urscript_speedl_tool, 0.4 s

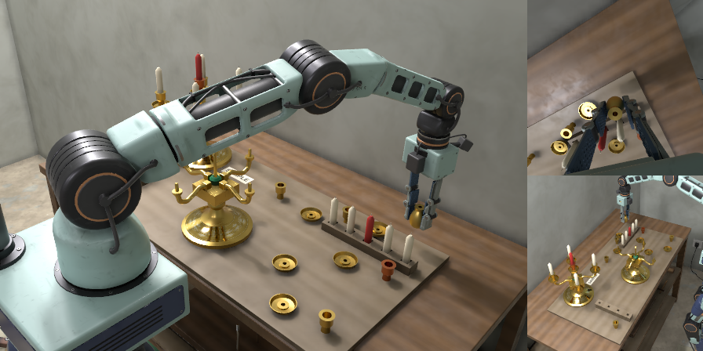R 353 707 1019, 1 100 1, 54 0 -84, 35. Base. Camera 1613, 1 51 86, 100 -1 0

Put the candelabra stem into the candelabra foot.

speedl(in_tool([-0.109, -0.098, -0.175, 0.00, -0.01, -0.11]), a=5)
rq_move(208)
set_base([0.000, 0.000, 0.000])
